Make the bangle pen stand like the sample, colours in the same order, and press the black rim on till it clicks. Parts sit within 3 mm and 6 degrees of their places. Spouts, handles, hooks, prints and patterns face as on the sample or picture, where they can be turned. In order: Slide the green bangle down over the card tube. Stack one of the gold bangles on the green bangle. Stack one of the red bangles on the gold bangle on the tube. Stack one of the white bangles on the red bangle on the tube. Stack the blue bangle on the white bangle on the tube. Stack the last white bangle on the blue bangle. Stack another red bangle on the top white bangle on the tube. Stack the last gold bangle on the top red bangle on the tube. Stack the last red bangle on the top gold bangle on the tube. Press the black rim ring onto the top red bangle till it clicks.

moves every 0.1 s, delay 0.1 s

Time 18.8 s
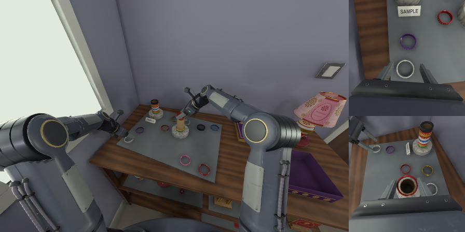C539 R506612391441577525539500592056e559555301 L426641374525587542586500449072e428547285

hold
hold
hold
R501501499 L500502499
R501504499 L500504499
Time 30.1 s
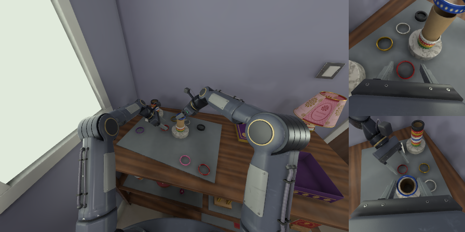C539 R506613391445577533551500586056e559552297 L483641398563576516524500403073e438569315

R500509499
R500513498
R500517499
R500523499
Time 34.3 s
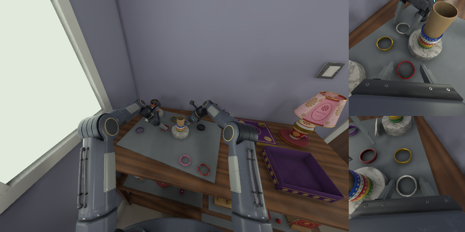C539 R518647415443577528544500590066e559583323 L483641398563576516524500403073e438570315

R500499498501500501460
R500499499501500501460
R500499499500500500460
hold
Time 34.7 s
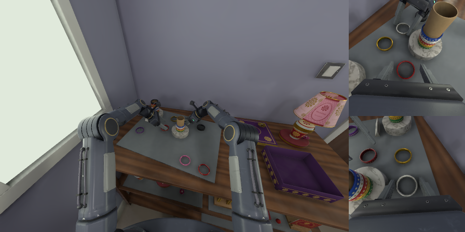C539 R518647415442576529544500590064e560583323 L483641398563576516524500403073e438570315

R500499499500500500460
R500499499500500500490
R500498499500500500490
R500491499500500500490
R501481500
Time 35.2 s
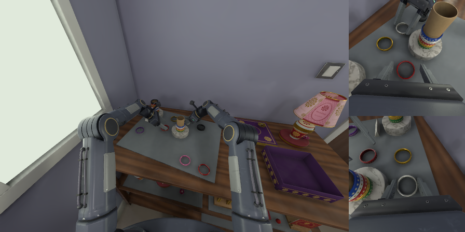C539 R518647415442576529544500590056e560582323 L483641398563576516524500403073e438570315

R502468502
R503458504
R502451502
R499449497
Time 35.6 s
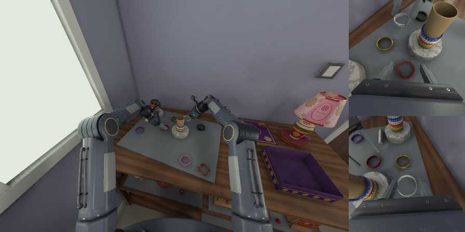C539 R518633417442576529544500590056e558580322 L483641398563576516524500403073e438570315

R495451489
R491454481
R486462470500501500500
R481472463
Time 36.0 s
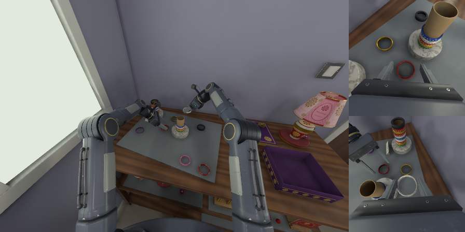C539 R516614412442576529545500590056e557569315 L483641398563576515524500403073e438570315

R480485458
R481496460
R484504465
R487508474
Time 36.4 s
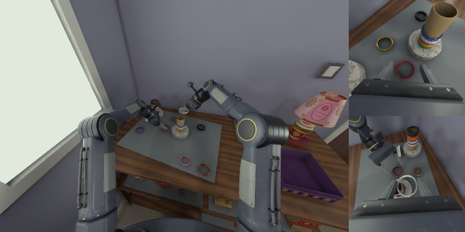C539 R509609398443576530545500589056e558557304 L483641399563576515524500403073e438570316

R493509484
R496507492
R500504497
R500501499
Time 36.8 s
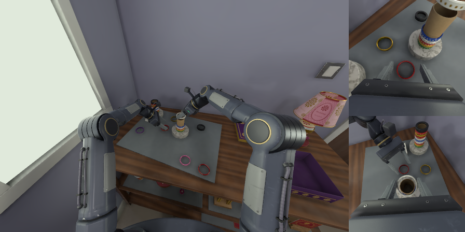C539 R506612390442576529545500589056e559553298 L483641399563576515524500403073e438570316

hold
hold
R500501499 L500502499
R500504499 L501505500501500500500
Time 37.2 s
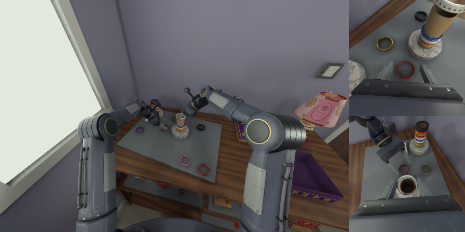C539 R506612390442576529545500589056e559553299 L483641399563576516524500403073e438570316

R500508499e504503504 L501508500
R500512499 L501507500
R500518499 L500506500
R500523499 L500505500
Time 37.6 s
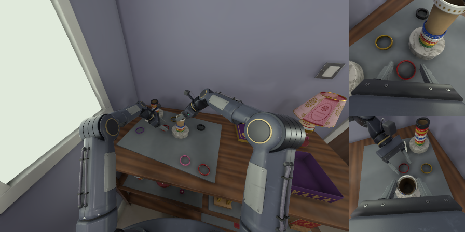C539 R505617390443576529545500589056e560554299 L483644399563576516524500403073e438571316

R500523499 L500504499
R500521499 L501504499
R500513499 L500503499
R501507499 L500503499
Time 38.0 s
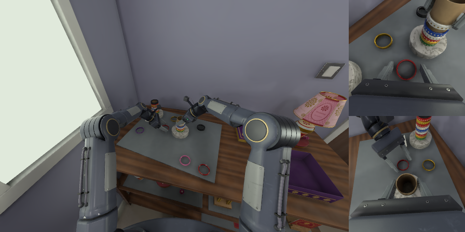C539 R505627390442576529545500589056e561556302 L483646399563576516524500403073e438572317

hold
R500500499
hold
R500499499500500500516 L500499499500500501460
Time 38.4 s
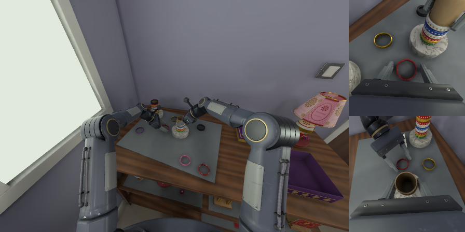C539 R505627391442576529545500589056e561557302 L483647399563576516524500403073e438572317

L500499499500500501460
L500499499500500500460
L500499499500500500460
L500500499500500500460
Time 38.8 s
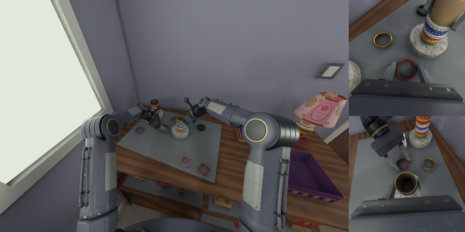C539 R506627390442576529545500589066e561557302 L483647399562577516524500403057e438572317

L500500499500500500490
L500499499500500500490
L500500499500500500490
R504497497 L500495499
R511491493 L499487499
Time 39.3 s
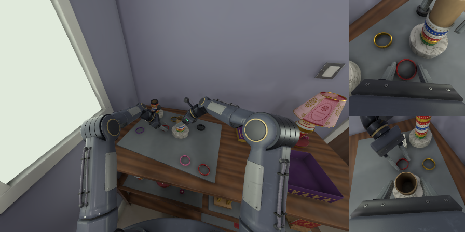C539 R506627390442576529545500589072e561557302 L483647399562577516524500403057e438572317

R522484486 L498474500
R533477479 L496462501
R538479470 L496453501
R534489460500499500500 L499450499500499500500
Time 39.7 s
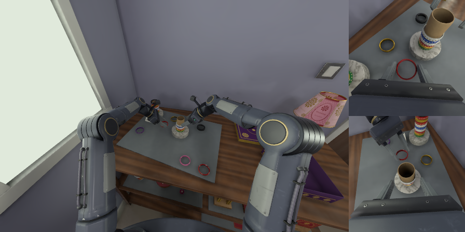C539 R516620385443576529545500589072e566553296 L482635399562577516525500403057e438569315

R526503452500497500500 L506449497
R518513448500497500500 L516451494500498500500
R513519447500497499500 L525459491500498500500
R510522447500497499500 L535468487500498500500
